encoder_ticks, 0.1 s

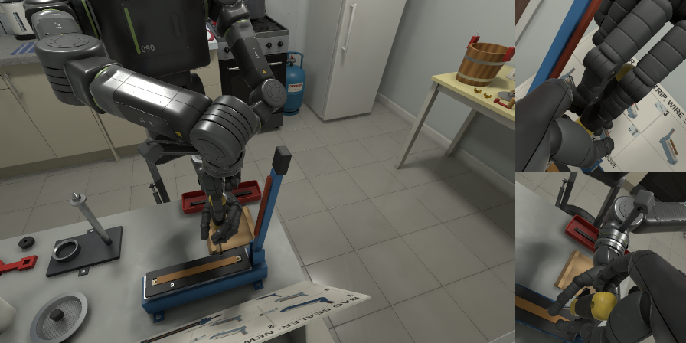R joints 87 1 -95 33 109 -103 -127, 541 -71 257, 19 -13 -97, -93 30 -22, 44, tips 15 17 124, 24 76 125, 6 77 125, -10 40 66, -21 39 59. L joints 43 8 -82 78 137 57 0, 559 -101 194, 65 -75 -17, -76 -65 0, 8, tips 15 -35 125, 24 -58 126, 6 -58 125, -10 -41 66, -22 -39 60. Torso joints 393. Base. Camera 877 -176 659, -63 38 -68, 52 85 -1
3040,2056,971,2420,3292,876,600,44,15,17,124,24,76,125,6,77,125,-10,40,66,-21,39,59,2536,2141,1118,2931,3611,2701,2050,8,15,-35,125,24,-58,126,6,-58,125,-10,-41,66,-22,-39,60,393,0,0,2048

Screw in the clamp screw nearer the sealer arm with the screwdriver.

3035,2056,971,2420,3290,880,604,37,15,21,124,24,73,125,7,73,125,-10,41,66,-21,40,59,2536,2141,1118,2931,3612,2701,2050,8,14,-35,125,23,-58,126,6,-58,126,-10,-40,66,-21,-39,60,393,0,0,2048
